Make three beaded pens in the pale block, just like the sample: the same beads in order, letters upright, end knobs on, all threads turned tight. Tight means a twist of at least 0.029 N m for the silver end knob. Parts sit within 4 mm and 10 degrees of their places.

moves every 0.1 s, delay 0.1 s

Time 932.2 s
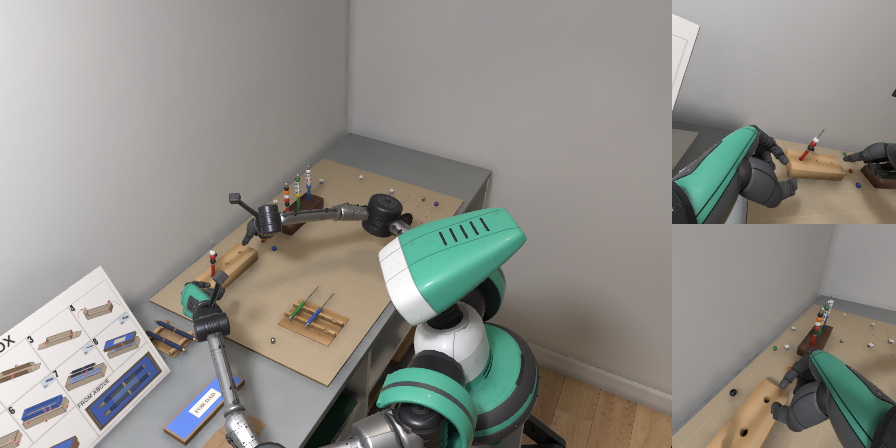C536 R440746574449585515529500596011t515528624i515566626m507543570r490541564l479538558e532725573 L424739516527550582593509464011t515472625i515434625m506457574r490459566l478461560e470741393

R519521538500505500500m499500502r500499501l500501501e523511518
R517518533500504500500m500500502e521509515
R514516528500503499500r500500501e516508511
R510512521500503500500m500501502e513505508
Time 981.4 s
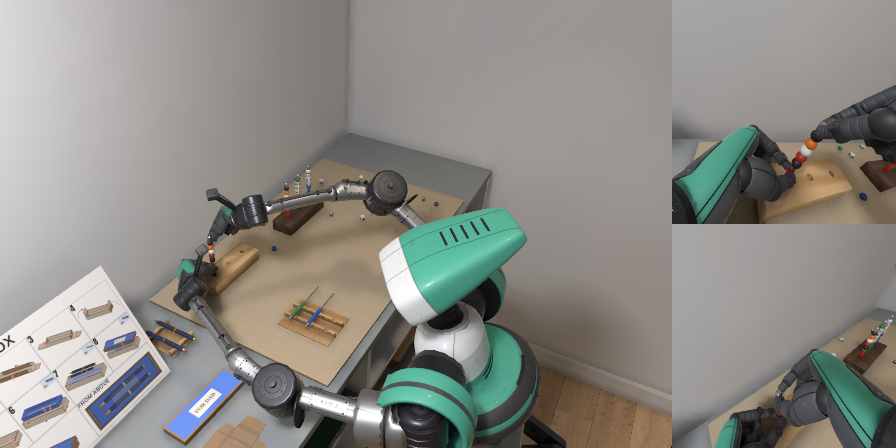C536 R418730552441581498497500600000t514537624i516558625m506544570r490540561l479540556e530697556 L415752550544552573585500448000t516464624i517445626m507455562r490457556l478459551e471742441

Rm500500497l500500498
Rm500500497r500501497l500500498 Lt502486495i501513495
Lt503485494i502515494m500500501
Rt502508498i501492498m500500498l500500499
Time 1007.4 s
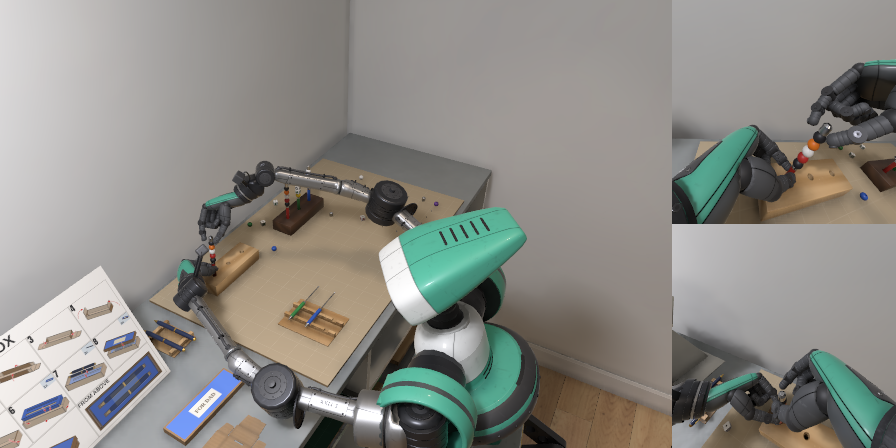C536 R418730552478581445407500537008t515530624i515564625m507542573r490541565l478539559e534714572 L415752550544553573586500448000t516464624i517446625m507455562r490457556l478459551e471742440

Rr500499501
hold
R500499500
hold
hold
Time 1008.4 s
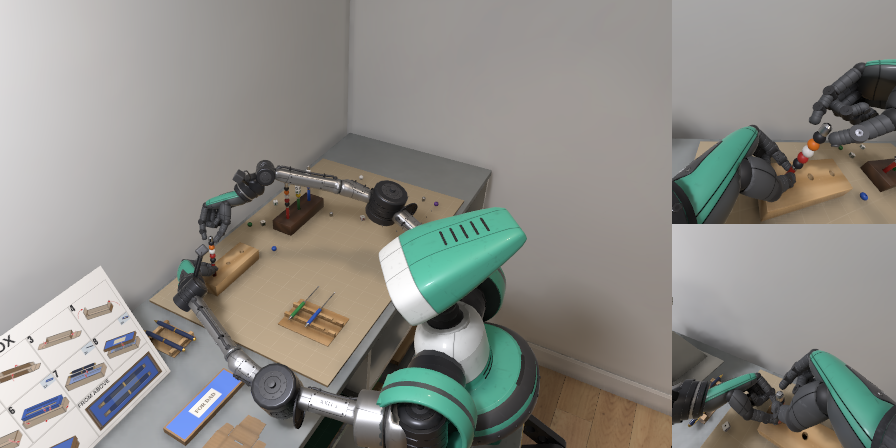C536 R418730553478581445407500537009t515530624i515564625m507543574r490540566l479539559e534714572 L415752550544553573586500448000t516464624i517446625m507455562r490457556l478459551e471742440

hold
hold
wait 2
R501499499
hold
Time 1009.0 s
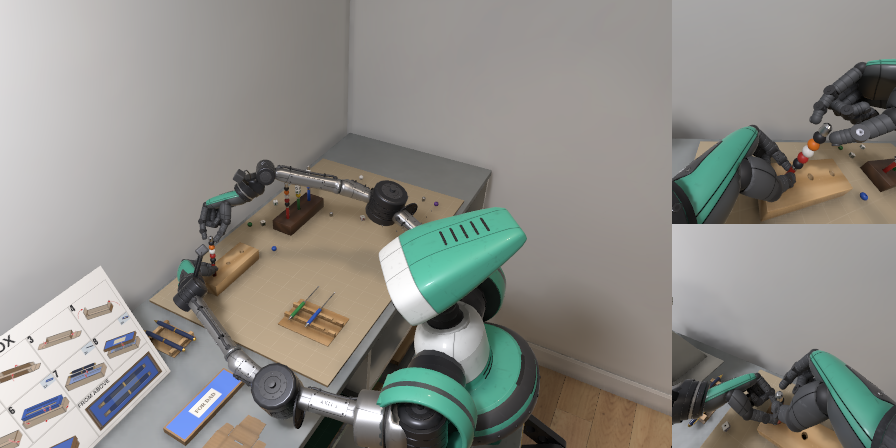C536 R418730553478581445407500537009t515530624i515564625m507543574r490540566l479539559e534714572 L415752550544553573586500448000t516464624i517446625m507455562r490457556l478459551e471742440

hold
hold
R501499499t500504500i500495500
R502499499500501500500
R502499499501502500500i500495500
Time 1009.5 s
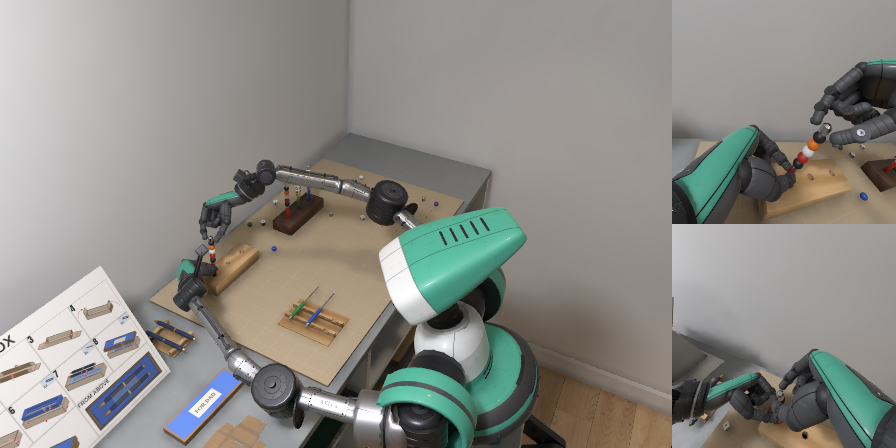C536 R418729553478581445407500537006t515531624i515562626m507543574r490540566l479539559e534714572 L415752550544553573586500448000t516464624i517446625m507455562r490457556l478459551e471742440

R501499499500504500500t500503500i501494500
R502500499500513500500t500503500i501494500
R503500499500524500500t500503500i500499499e515480503
R504500497500532500500t501503499i501495498
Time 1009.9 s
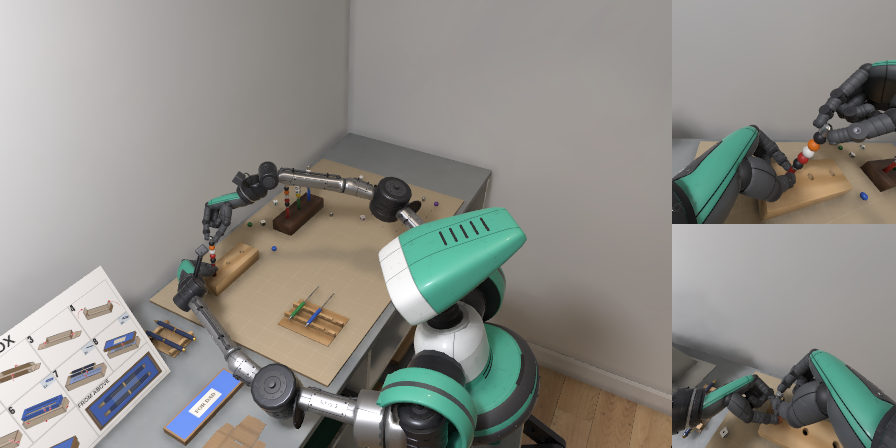C536 R419730553470581450414500551001t515534624i516558626m507543574r490540566l479539559e536713573 L415752550544553573585500448000t516464624i517446625m507455562r490457556l478459551e471742440

R504500496500537499500t501507498i501491497m500501498r500500498l500500498
R503500496500540500500t501510497i502487496m500500497r500500497e495470477
R502500496500542500500t501510497m500500497l501500497
R502499495500543500500t501512497i502488496m500500497r500500497
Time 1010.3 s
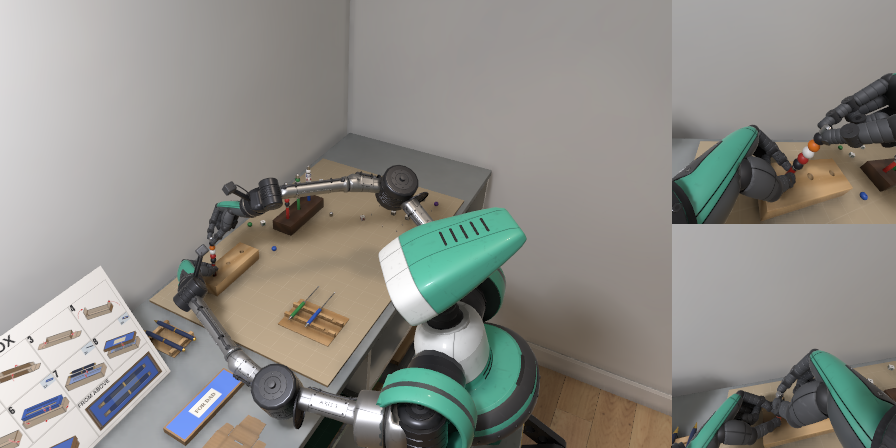C536 R419730553448581473454500589000t515534624i516556626m507543572r491540564l479539558e539701569 L415752550544553573585500448000t516464624i517446625m507455562r490457556l478459551e471742440

R501500495501542500500t502512496m500500497r500500497l501500498
R500500495501537500500m500500497l500500498
R500500496500529499500m500500497r500500497l500500498
R501500497500516499500
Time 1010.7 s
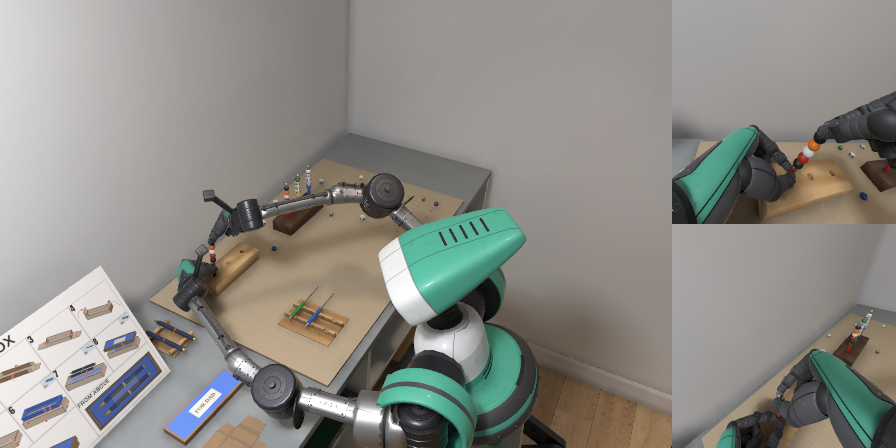C536 R419730552441581506509500600000t515535624i516557626m507544568r491540561l479539555e528696552 L415752550544553573585500448000t516464624i517446625m507455562r490457556l478459551e471742440

Rm500500497r499500497l500501498
R501500500500501500500
Rm500500497r500501498l500501498
Rt501508498i502491497r500501499
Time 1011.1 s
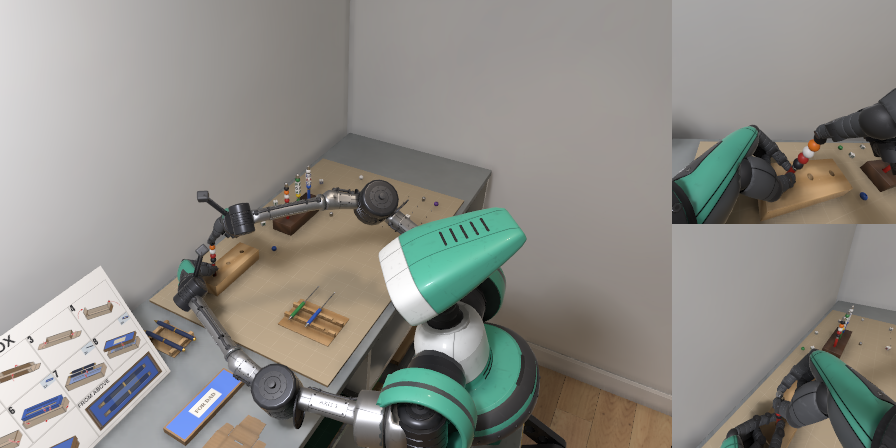C536 R419730552442581511519500598000t515535624i516557626m507544565r490540558l479540553e524697547 L415752550544553573586500448000t516464624i517446625m507455562r490457556l478459551e471742440

R500500499500497500500t500503499i500497499m500500501r500500501l501500500
R500500500500492500500t500499500i500501500l500499501
R500500503500479499500t500499500
R500500505500465499500t500498500i500502500l500500501 L500499500
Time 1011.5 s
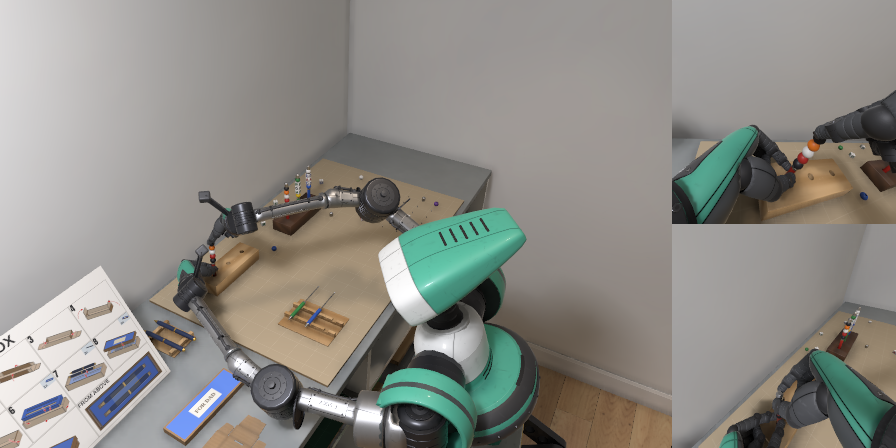C536 R419730552442581506509499600002t515534624i516558626m507544566r490540559l479540553e525697549 L415752550544553573586500448000t516464624i517446625m507455562r490457556l478459551e471742440

R499500506500455500500t500498500i500502500
R498500504499450500500t500495500i499506500m500500501r500500501l500500501
R498500503499453500500m500500502r500500503l500500503
R497499504500457501500t500498500r500500504e507526522 L499500499
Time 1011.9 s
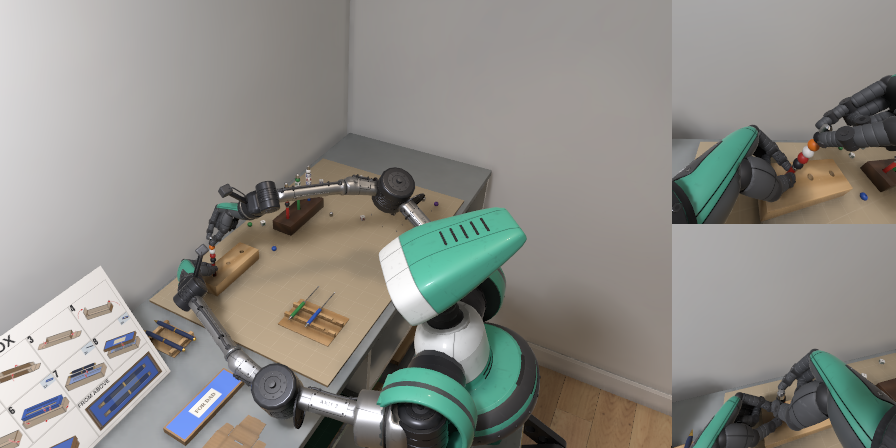C536 R419730552452582468446501584007t515530624i516562626m507544566r490540560l478540554e537702568 L415752550544553573586500448000t516464624i517446625m507455562r490457556l478459551e471742440

R496499503500461501500m500500502l500500503e497523510 Lt501488496i501511496
R496498502499464501500t500501500i500500499m499500502r500501503
R497499501499473501500r500500502l500500502
Rm500500502r500500502
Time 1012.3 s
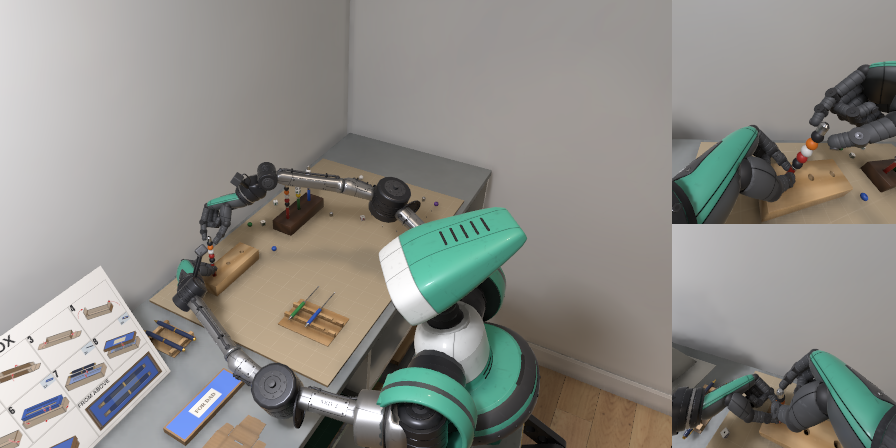C536 R418730552476581447410501543009t515529624i515564625m506544569r490540564l478540557e536712572 L415752550544553573586500448000t516463624i516446626m507455562r490457556l478459551e471742440

R500499500500497501500m500500502r500500502
Rm500500502l501500501
Rm500500502
Rt500505500i500497500m500500503l501499501
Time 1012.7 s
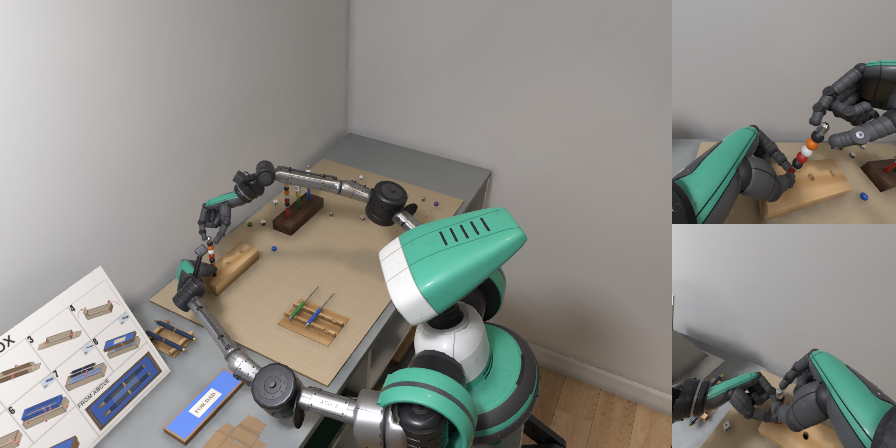C536 R418730552478581446407500537009t515529624i515564625m506544571r490540566l479540559e534715572 L415752550544553573586500448000t516463624i516446626m507455562r490457556l478459551e471742440

R498499500500501500500m500500503l500499501
R498498500i500496500
R500498500499502500500t500504500i501496500
R501499500499509500500t500504500i501496500
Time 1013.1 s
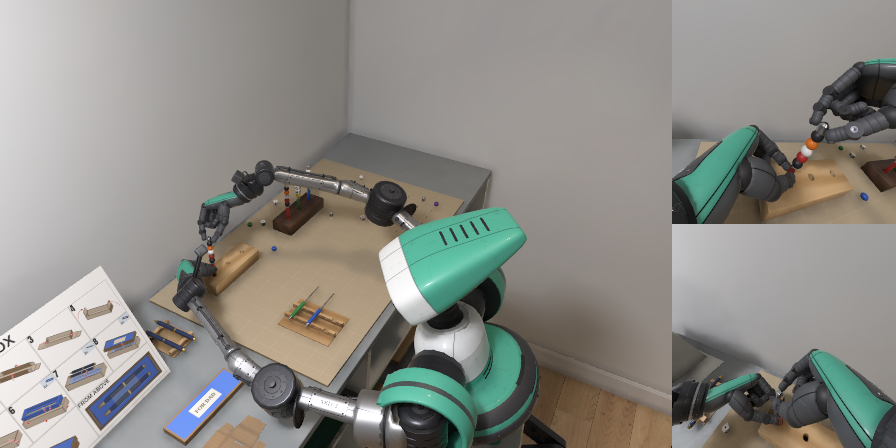C536 R417730553478581446407500538003t515534624i515561625m506544574r490540566l479539560e533714571 L415752550544553573586500448000t516463624i516445626m507455562r490457556l478459551e471742440

R502499499500519500500t500504500i501496500
R504499498501529500500t500502499i500498499
R504500496500536499500t501506498i501494498m500500498r500500498l500500499e510472493
R504500495500539500500t501510496i501490496m500500497r500500497l501500497e501471484
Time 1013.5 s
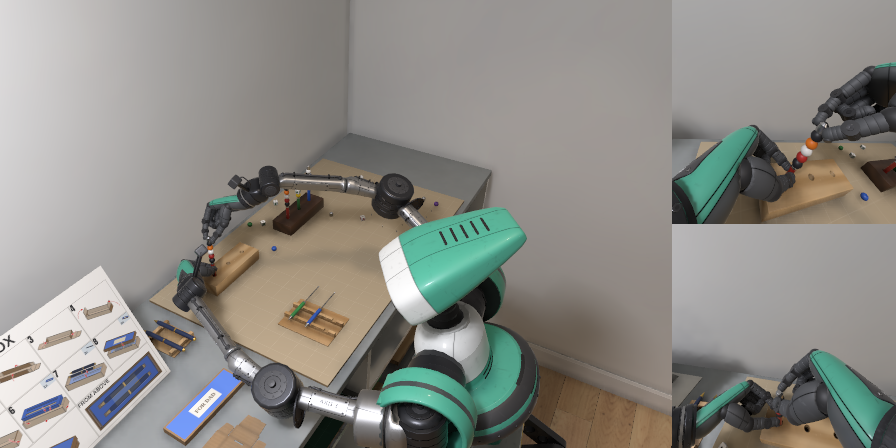C536 R418730553461581456425500566001t515535625i516559625m506544574r490540566l479539560e538710573 L415752550544553573585500448000t516463624i516445626m507455562r490457556l478459551e471742440

R503500496500541500500t501511496e491473474
R502499496500542500500i501490497m500500497r500500497l501501497e481478465
R501499496501543500500m500500497r500500497l501500497e472485456
R501499495501540499500m500500497e470494454
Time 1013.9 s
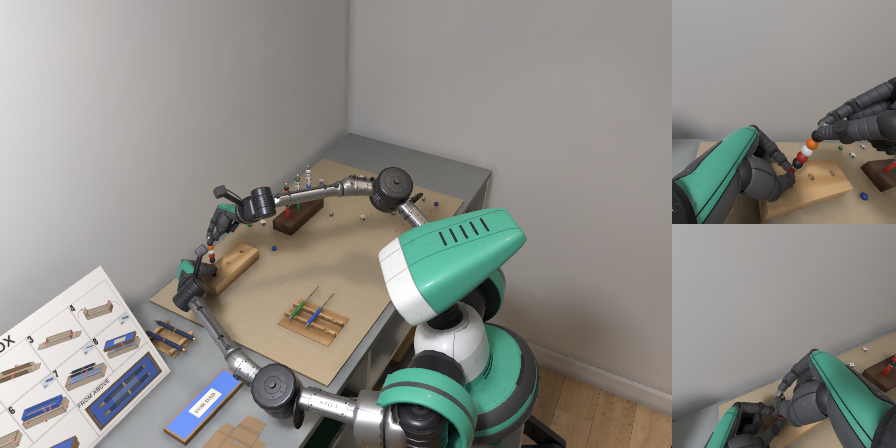C536 R418730552443581485477501597000t515537624i516558625m507544571r490540563l479539556e535699563 L415752550544553573585500448000t516463624i516445626m507455562r490457556l478459551e471742440

R501499495501533499500t502510497m500500497r500500497l500500498e472501457
R501500497500522499500
R501500498500510500500i502490496m500500497r500501497l500500498
R501500500500503500500 Lt500490497i501509497
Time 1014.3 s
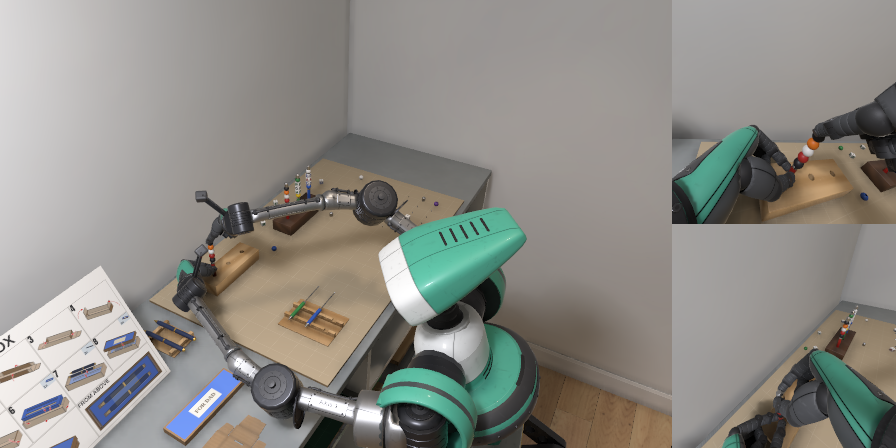C536 R418730552442581510518500598000t515537624i516558625m507544568r491540559l479540554e524698547 L415752550544553573586500448000t516461624i517448625m507455562r490457556l478459551e471742440

Rm500500497l500501498 Lt500497499i501504498m500500502r500500501l500500501
Rm500500497r499501498 Li501504499m500501504r500501503l500501502
Rt501505499i501495499m500500499r500500499 Lt500500501i499497501m499502512r500503510l501502508
Rt499500500i500499500m500500502r500500501l500499501 Ll501502508
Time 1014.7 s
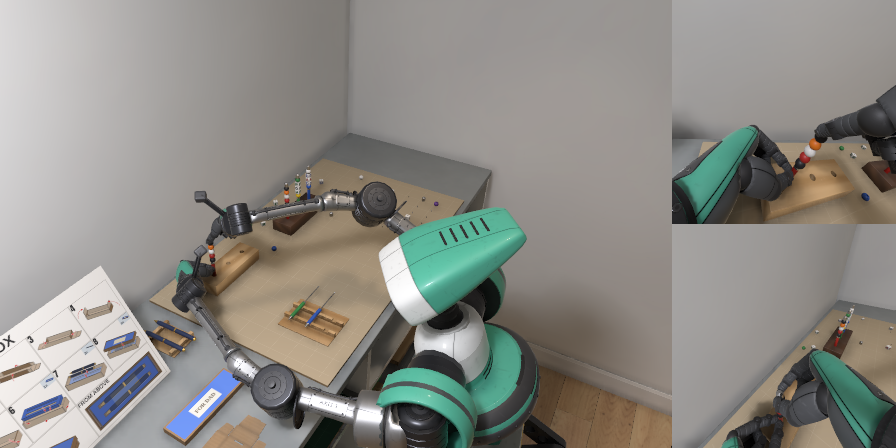C536 R418730552442581511519500598000t515537624i516558625m507544564r490541557l479540552e523698545 L414752549544553573586500448000t515460623i517448625m507456565r490458558l478459552e471742440

Rt500499500i500501500m500500502l500499501 Lt500499501
R500499500t500498500i500501500 Lt501498501i500499500m500499502
R500494500t500498500i499502500 Lt501496499i501508498
R500486500t500497500i499502500 Lt503486494i503518493m500500497r500499498l500500498
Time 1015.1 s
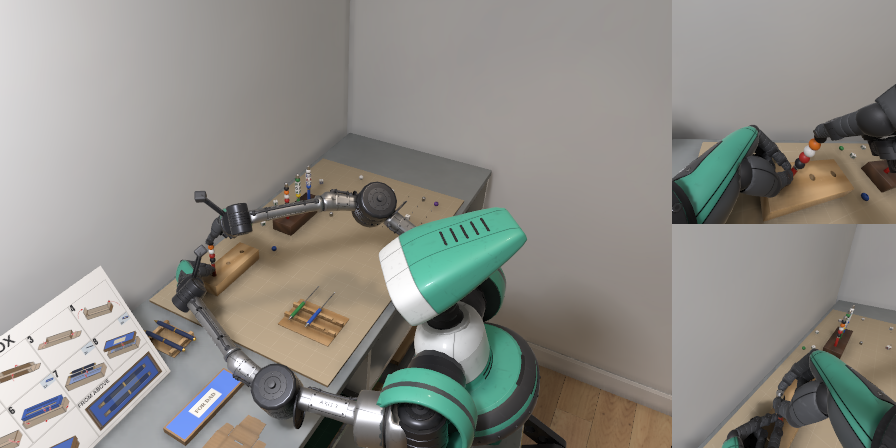C536 R418730552442581511519500598002t515535624i516561626m507544566r491541558l478539553e523698545 L415752549544553573586500448000t514459624i516445626m506457574r490460566l479461560e471742440

R501483500500497500500t500496500i499503499 Lt504477489i505526488r500500497
R502487502500492500500t500496500m500500502r500500501l501500501 Lt503480491i504522490m500500497l501500497
R502491504500487500500t500496500i500502500m500499505r500500503 Lt503486495i503516494m500500497r500500497l501500497
R502495505500483500500r500500504l500501504 Lt503492497i502510496m500500497r500500497
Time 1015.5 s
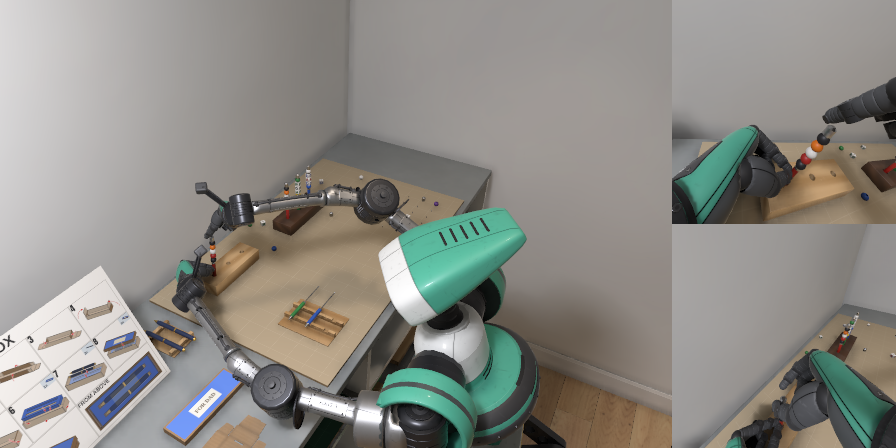C536 R418724552442581506511500599008t515531624i515564625m507544567r491541559l479539553e525696546 L415752549544553573586500448000t513458623i517449625m506457571r490460563l479461557e471742440

R502497506500482500500m499500505l500500504e518496524 Lt502495499i501506498r500499498
R502497505500482500500m499500502 Ll500499499
R502497504500482500500m500500502r500500502 Ll500499500
R502497505500481501500i499500500m500500502l500500502 Lt502494498i501506498m500500501r500500501
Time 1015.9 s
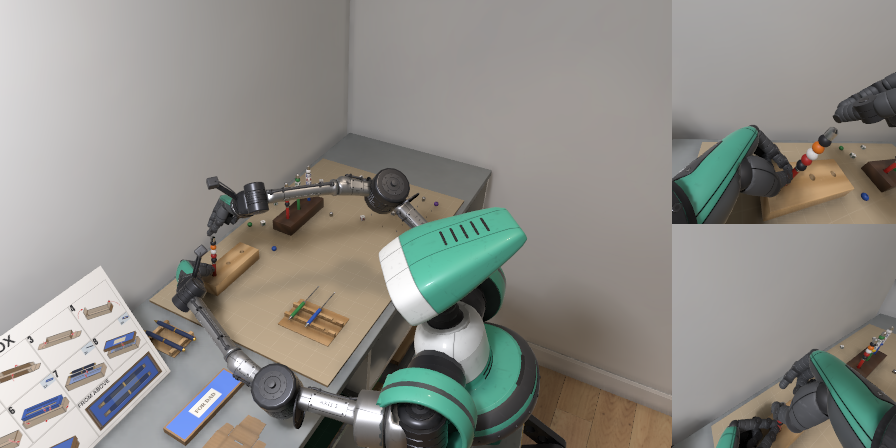C536 R419722553442581491484500599010t515529624i516565625m506543572r491541562l479539557e532695556 L415752549544553573586500448000t513458624i517450625m506457568r490459561l479460555e471742440

R502498506500481500500r499500502 Ll500500501
R501498505499482500500r499500502
R501498505499482500500l500500501
R501498505500481500500e509508514
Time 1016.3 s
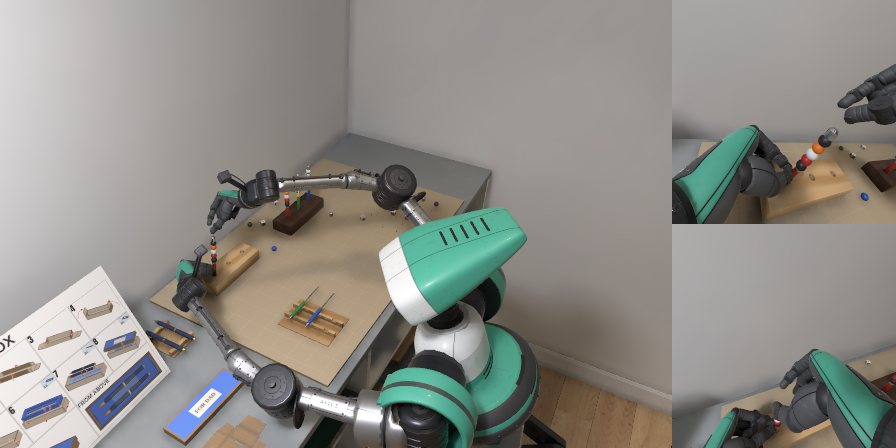C536 R419722555446581477461500592010t515529624i515565625m506543574r490541565l478540559e537698565 L415752550544553573586500448000t513458624i517449626m506457569r490459562l479460556e471742440

R501498505500481500500r500500501
R501497505500482500500
R501498505500482500500
R501499504500482500500
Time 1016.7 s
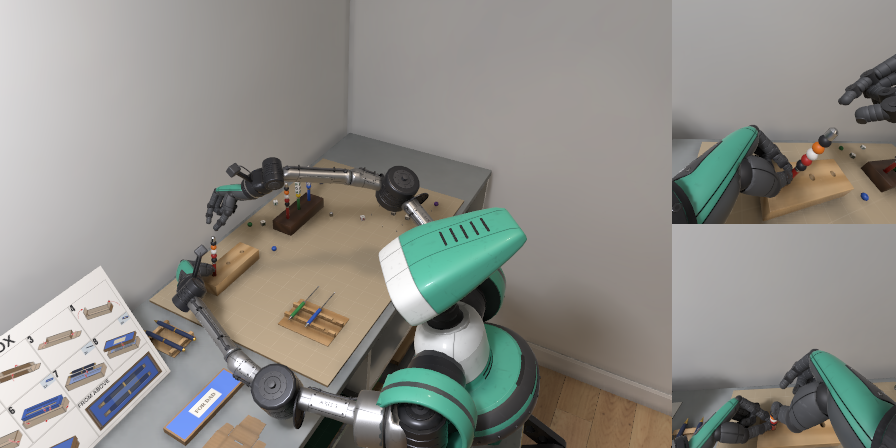C536 R420721556456581461434500575010t515529624i515565625m506543574r490540566l478539559e540702571 L415752550544553573586500448000t513458624i517449626m506457569r490459562l479460556e471742440

R501498505500484501500
R500498504500486501500
R500499503499488500500
R501499502499491500500
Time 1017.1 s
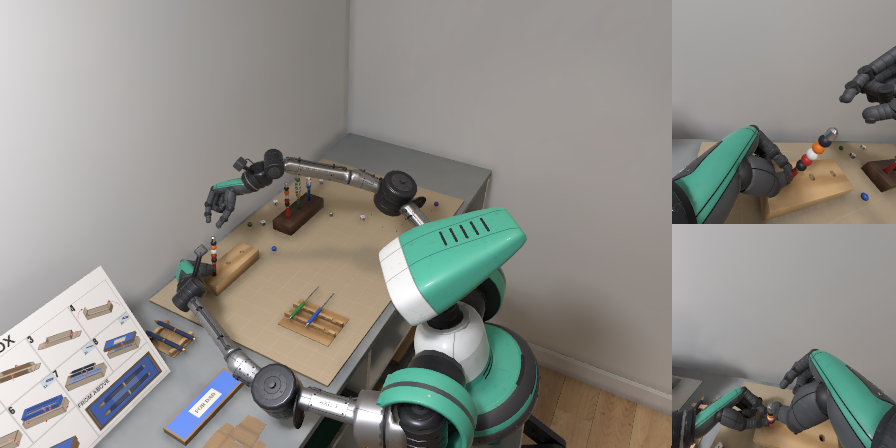C536 R421720557466581452418500558010t515529624i515565625m506543574r490540566l478539559e539707573 L415752550544553573586500448000t513458624i517449626m506457569r490459562l479460556e471742440

R501499501500495500500
hold
hold
hold
hold
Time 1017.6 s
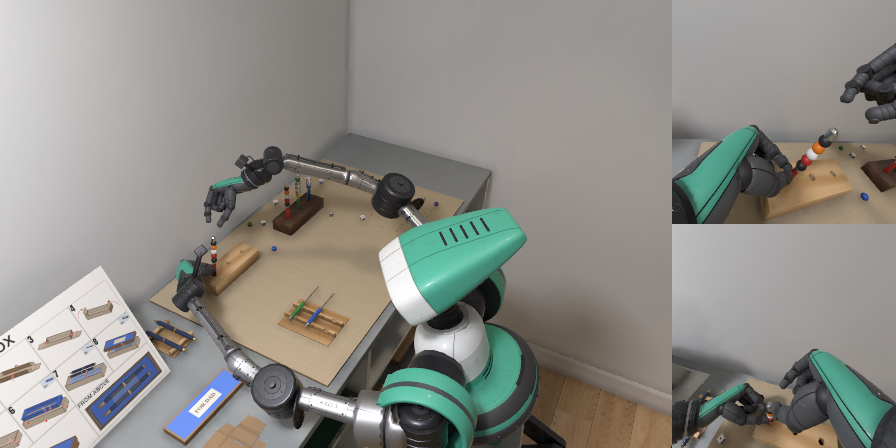C536 R421720558469581450415500552010t515529624i515565625m506543574r490540566l478539559e538709573 L415752550544553573586500448000t513459624i517449626m506457569r490459562l479460556e471742440

hold
Lt502495499i500505498m500500501r500500501
Lt502502500i499498500m500500503r500500502l500500502
Lt502510500i498489500m500500504
Lt502513500i498487500m500500504r500500502
Lt502514501r500500502l500500502
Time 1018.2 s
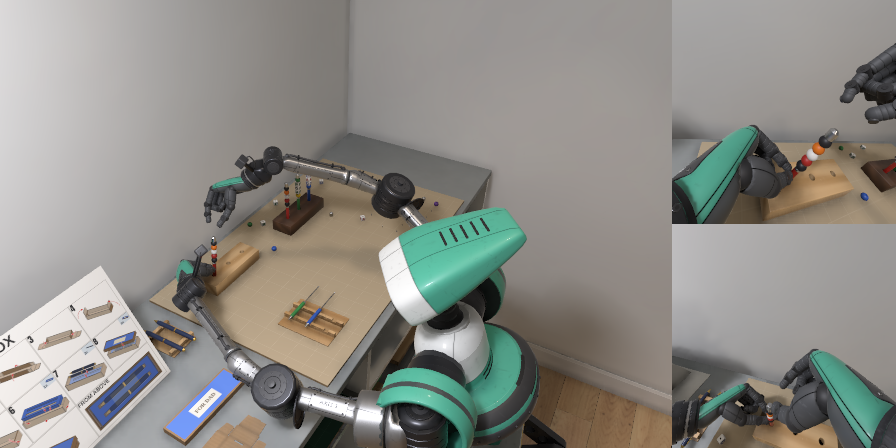C536 R421720558469581450415500552010t515529624i515565625m506543574r490540566l478539559e538709573 L415752550544553573586500448000t513460624i516446626m506457572r491460563l479460557e471742440

L500498499
L497494494t500502500i500497500r500500502
L494489488l500501501
L492485485
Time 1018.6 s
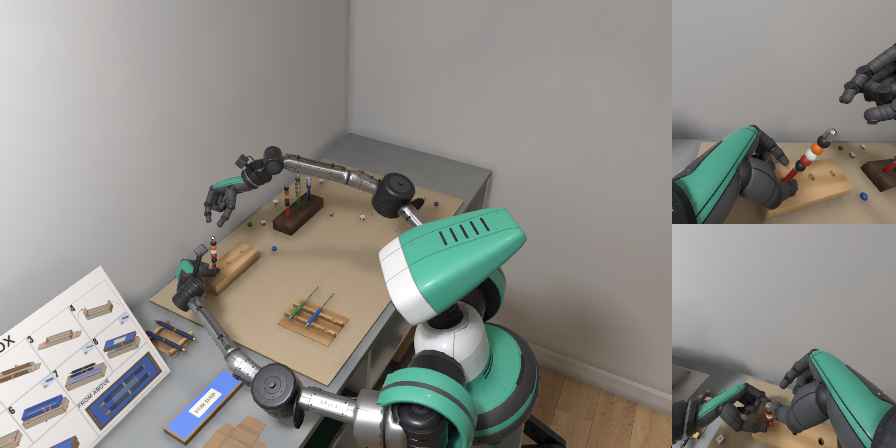C536 R421720558469581450415500552010t515529624i515565625m506543574r490540566l478539559e538709573 L415751549544553573585500448012t515473624i515436625m506457574r491460565l479460559e471742439

L493483484
L499489485502500499500
L505498487
L505502492501500499500
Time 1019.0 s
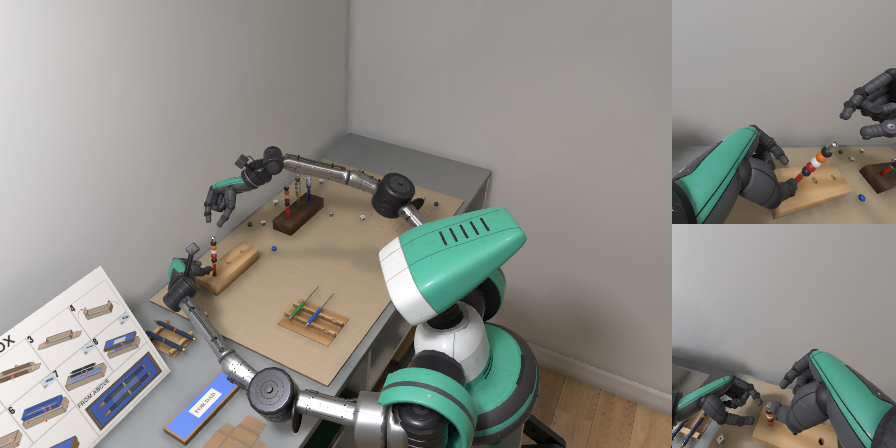C536 R421720558469581450415500552010t515529624i515565625m506543574r490540566l478539559e538709573 L412745543544552573586500448012t515472624i515435625m506457574r491460566l478461560e469740434

hold
hold
hold
hold
